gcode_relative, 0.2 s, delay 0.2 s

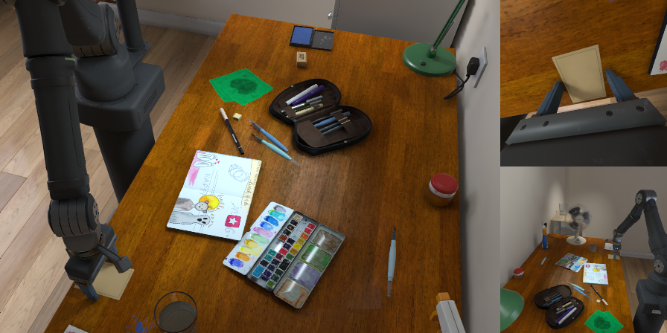R 509 221 12, 0 0 -100, 100 0 0, 82. Camera 884 644 903, -64 -17 -75, -27 96 1

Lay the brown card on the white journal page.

G91 G1 X-0.5 Y-0.2 Z0.0 A0.1 B-0.1 C0.0 S75.7
